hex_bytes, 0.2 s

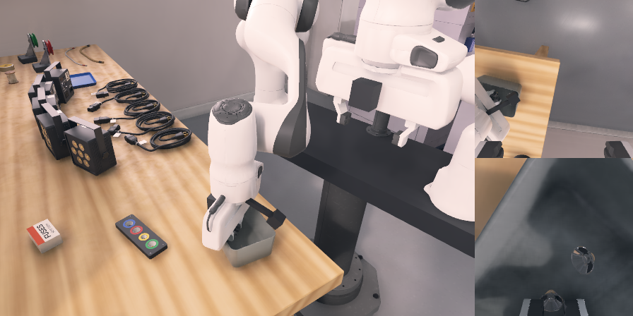R -10 522 531, 0 100 0, -42 0 -91, 15. L 205 242 469, 0 100 0, 67 0 -74, 80. Camera 553, 0 54 84, 100 0 0

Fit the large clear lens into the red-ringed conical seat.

7E57F07EA7FE7FF677AB5800800800800800800000
